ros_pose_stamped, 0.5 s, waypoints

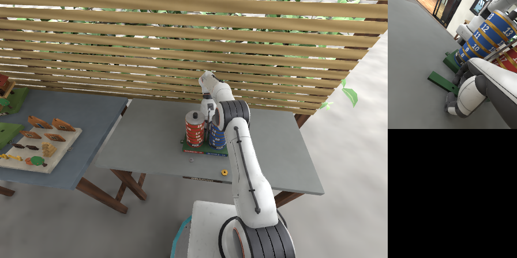R 637 129 -3, -4 -1 -100, -98 -21 4, 17, tips 24 40 154, 24 94 156, 9 62 105, -14 57 94, -30 55 85. Base. Camera 18 167 736, 63 8 -77, 12 -99 0
pose: {position: {x: 0.6375, y: 0.1294, z: -0.0026}, orientation: {x: 0.778, y: -0.628, z: -0.012, w: 0.016}}
gripper: {position: 0.0171}
thumb: {thumb_x: 0.0239, thumb_y: 0.0396, thumb_z: 0.1539}
index: {index_x: 0.0241, index_y: 0.0944, index_z: 0.1561}
middle: {middle_x: 0.0089, middle_y: 0.0617, middle_z: 0.1055}
ring: {ring_x: -0.0138, ring_y: 0.0573, ring_z: 0.0936}
little: {little_x: -0.0303, little_y: 0.0554, little_z: 0.0846}
base: {forward: 0.0000, left: 0.0000, turn_left: 0.000}

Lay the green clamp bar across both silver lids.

pose: {position: {x: 0.6369, y: 0.1289, z: -0.0023}, orientation: {x: 0.778, y: -0.628, z: -0.012, w: 0.017}}
gripper: {position: 0.0126}
thumb: {thumb_x: 0.0239, thumb_y: 0.0401, thumb_z: 0.1547}
index: {index_x: 0.0253, index_y: 0.0858, index_z: 0.1569}
middle: {middle_x: 0.0088, middle_y: 0.0619, middle_z: 0.1051}
ring: {ring_x: -0.0139, ring_y: 0.0574, ring_z: 0.0939}
little: {little_x: -0.0304, little_y: 0.0557, little_z: 0.0851}
base: {forward: -0.0001, left: 0.0002, turn_left: 0.000}
